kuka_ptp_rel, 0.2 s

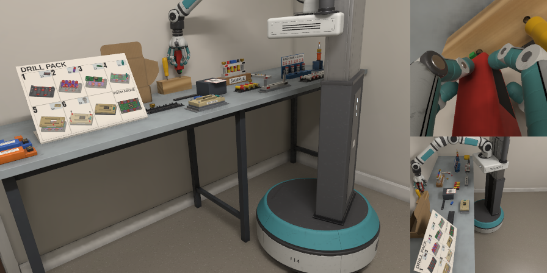R joints -3 63 59 -2 54 26, 778 35 976, 8 -3 -100, 93 -36 9, 53, tips 0 -21 147, 29 -9 146, 24 33 147, -24 33 147, -30 -10 146. Torso joints 815. Base. Camera -376 1472 1183, 54 -77 -34, -83 -55 -8

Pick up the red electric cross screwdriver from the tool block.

GRIP(49.9)
SET_thumb({thumb_x 0.0, thumb_y 1.8, thumb_z 0.0})
SET_index({index_x -2.1, index_y 1.6, index_z 0.1})
SET_little({little_x 2.2, little_y 0.5, little_z 0.0})
